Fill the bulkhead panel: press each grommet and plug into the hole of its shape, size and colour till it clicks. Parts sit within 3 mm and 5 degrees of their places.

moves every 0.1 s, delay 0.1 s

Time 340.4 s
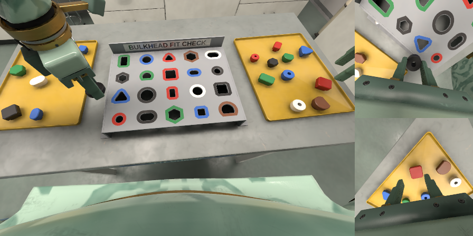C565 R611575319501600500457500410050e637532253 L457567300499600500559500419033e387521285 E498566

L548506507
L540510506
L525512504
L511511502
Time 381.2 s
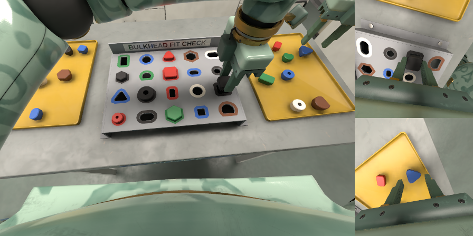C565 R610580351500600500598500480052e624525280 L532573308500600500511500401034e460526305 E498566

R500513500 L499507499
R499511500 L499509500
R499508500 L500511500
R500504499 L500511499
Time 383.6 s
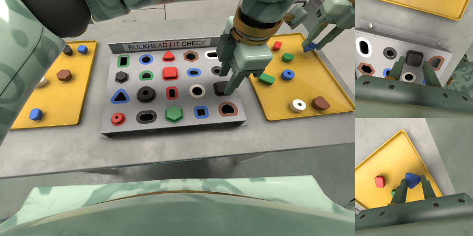C565 R609580350500600500598500479033e624525280 L531571308500600500511500401045e458524305 E498566

R465474488500502500500 L457488512500502500500e461499506
R458486486 L451496514500502500495
R455495485500502500500 L448499515500502500500
R454498484 L448499514500502501500
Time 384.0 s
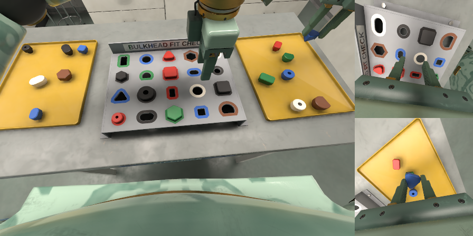C565 R595568346501600501597500478033e624520280 L514565313501600500508500400040e442522307 E498566

R454499483499502501500e493496508 L449500513499502501500
R454500483499502501500 L449500514499503501500
R454500484 L448501514e458510490
R454500484500502501500 L448500514500502500500
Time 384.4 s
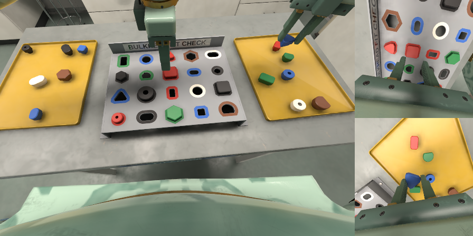C565 R575568339501600500597499474033e621519284 L491565320500600500504500400040e421524304 E498566

R454500483 L449500514500503500500
R454500483499501501500 L449500514
R454500484499502501500 L449501514500502501500
R454500484 L449500514500502501500
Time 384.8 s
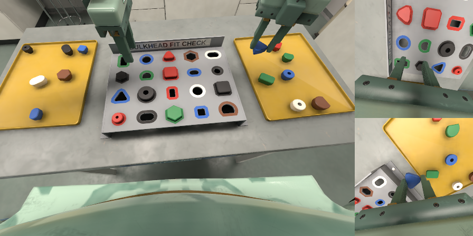C565 R555568332500600500596500472033e613519291 L468565326501600500501500400040e403528298 E498566

R455499484500502500500 L449499514500502501500e473509482
R455499483 L449500514500502501500
R455500484500502501500 L449500515500503500500
R454500484 L450500515
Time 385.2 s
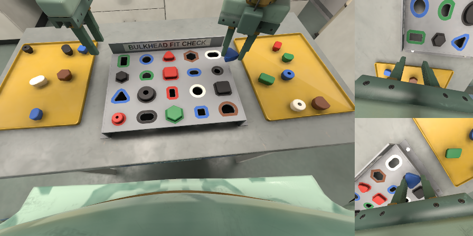C565 R534568325501600501595499469033e601519300 L445565333500600500498500400040e391531289 E498566

R454500483499502501500 L450500514500502501500
R455499483 L449499514500502501500
R455499484500502500500 L449499514500502500500
R455499484 L450499515501502500500
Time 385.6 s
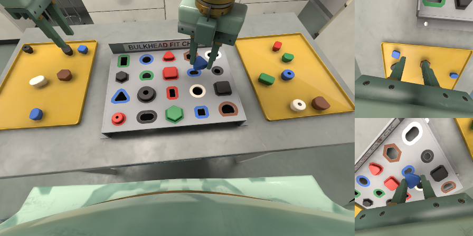C565 R514568318500600500594500466033e585519308 L422565340500600500494500400040e383533283 E498566

R454500483500502501500 L449500515501502501500
R455500483 L449500515501502501500
R456500484500501501500 L450499515501502501500
R455499484500502500500 L450500515501502501500
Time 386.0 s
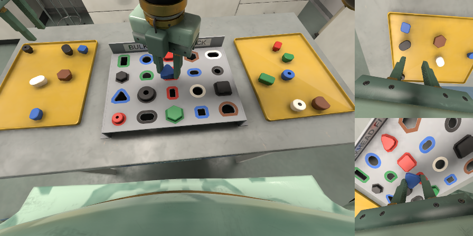C565 R494568311501600500593499464033e565519311 L399565346501600500491500400040e381535280 E498566

R455500484500502500500 L450503515501502501500
R457503485500502501500 L457511513500502501500
R460507486 L467522510500502501500
R470510490500501501500 L480526507501502501500
